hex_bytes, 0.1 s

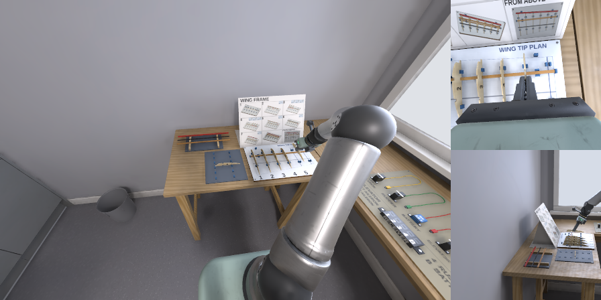R 414 585 623, -6 89 46, 99 0 12, 2. Base. Camera 1501, 0 69 72, 100 0 0

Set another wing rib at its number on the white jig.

7F4801818800800800FFF800800800
